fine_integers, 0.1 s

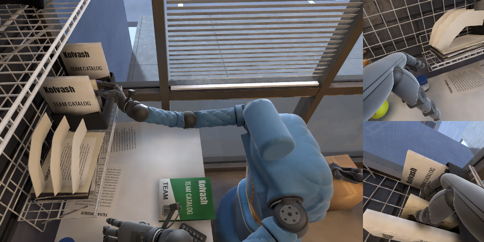R 861 -243 1141, 97 -2 23, 3 -98 -18, 27, tips 17 25 124, 26 69 125, 6 69 125, -15 69 121. L 693 269 1013, 31 -42 -85, -95 -3 -32, 96, tips 17 13 122, 29 -106 123, 6 -107 125, -18 -107 121. Camera 534 515 1758, -3 -67 -74, -100 4 0
86136,-24324,114100,-18647,1849,-23583,2710,1714,2513,12360,2550,6889,12512,560,6858,12455,-1452,6864,12091,69263,26929,101284,20459,-21324,8258,9600,1688,1262,12197,2906,-10596,12349,560,-10689,12459,-1799,-10702,12099

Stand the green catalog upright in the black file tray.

84528,-23661,114039,-18649,1859,-23590,2737,1725,2488,12361,2592,6878,12511,560,6839,12448,-1407,6863,12086,69270,26914,101301,20462,-21327,8259,9600,1683,1260,12197,2905,-10594,12350,560,-10686,12460,-1800,-10705,12098
